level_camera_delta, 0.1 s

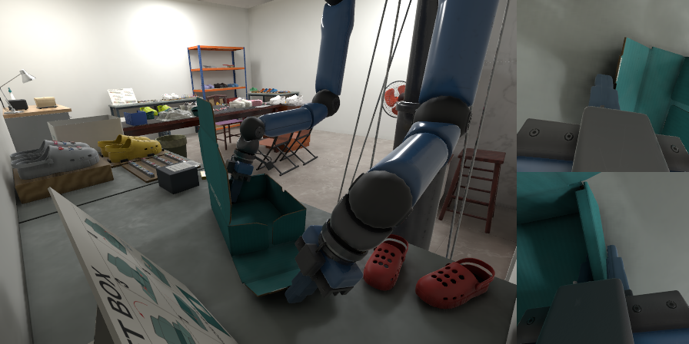R -102 360 767, -34 93 -12, -33 0 94, 13. L 49 354 354, -46 87 17, -32 -35 88, 0. Base. Camera 387, -2 34 94, 100 4 0

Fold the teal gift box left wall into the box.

R500506501500500500496 L493487511503500501517 B500500500
